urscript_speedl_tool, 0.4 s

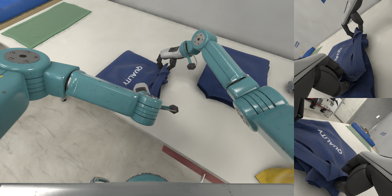R 83 491 481, -10 99 5, -88 -11 46, 6, tips 16 38 123, 21 59 124, 4 59 124. L -17 489 298, -3 99 14, 23 14 -96, 0, tips 16 -42 123, 21 -56 125, 4 -55 124. Base. Head 0 57. Camera 1329, 0 84 54, 100 0 0

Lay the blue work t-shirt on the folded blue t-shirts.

speedl(in_tool([0.000, -0.009, 0.029, 0.06, 0.00, 0.00]), a=5) # right
rq_move(255) # right
set_thumb([0.000, 0.000, 0.000]) # right
set_index([0.000, 0.000, 0.000]) # right
set_middle([0.000, 0.000, 0.000]) # right
speedl(in_tool([0.006, 0.015, 0.021, 0.00, 0.01, 0.14]), a=5) # left
rq_move(255) # left
set_thumb([0.000, 0.000, 0.000]) # left
set_index([0.000, 0.000, 0.000]) # left
set_middle([0.000, 0.000, 0.000]) # left
set_base([0.000, 0.000, 0.000])
set_head([0.00, 0.00])
